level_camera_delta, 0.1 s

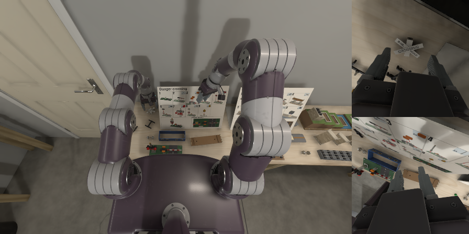R 143 602 455, -24 97 0, 84 21 50, 33. L -180 811 540, 1 100 -9, 98 1 20, 79. Base. Head 0 60. Camera 864, 0 87 49, 100 0 0

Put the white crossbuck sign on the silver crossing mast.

R500500500 L500502500500500500500 B500500500 E501499
